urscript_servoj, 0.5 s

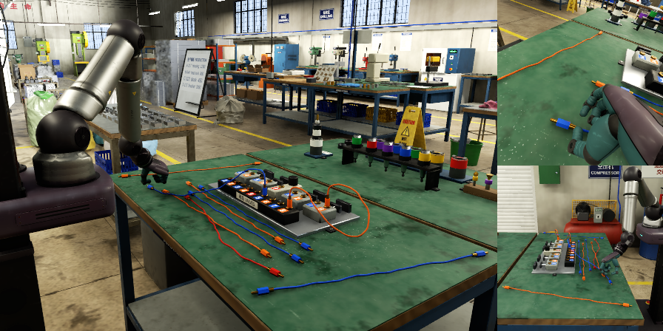R joints -37 50 14 113 34 -32 9, 406 391 29, -3 41 -91, 100 8 1, 9, tips 18 29 106, 18 64 108, 7 43 75, -10 40 66, -21 39 60. Torso joints 723. Base. Camera -91 -1014 510, 53 80 -27, 84 -55 0
servoj([-0.6527, 0.8802, 0.2495, 1.9798, 0.5961, -0.5611, 0.1526])
rq_move(230)
set_thumb([0.018, 0.029, 0.106])
set_index([0.018, 0.064, 0.108])
set_middle([0.007, 0.043, 0.075])
set_ring([-0.010, 0.040, 0.066])
set_little([-0.021, 0.039, 0.060])
set_torso([0.723])
set_base([0.000, 0.000, 0.0000])

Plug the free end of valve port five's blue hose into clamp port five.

servoj([-0.7114, 0.9693, 0.2051, 1.8961, 0.6209, -0.5352, 0.0803])
rq_move(231)
set_thumb([0.018, 0.030, 0.106])
set_ring([-0.010, 0.040, 0.067])
set_little([-0.021, 0.039, 0.059])
